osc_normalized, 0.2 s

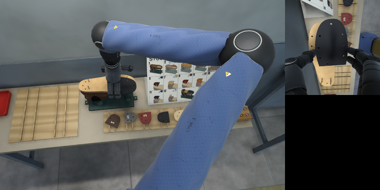R 713 -270 1014, 0 0 -100, -99 13 0, 94, tips 0 -61 176, 15 55 178, -15 56 178. Base. Camera 197 -319 1898, 45 -7 -89, -12 -99 2

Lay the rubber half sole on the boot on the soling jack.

[0.102, -0.001, -0.024, 0.000, 0.000, 0.000, -0.05, 0.000, 0.000, 0.000, 0.000, 0.000, 0.000, 0.000, 0.000, 0.000, 0.000, 0.000, 0.000]
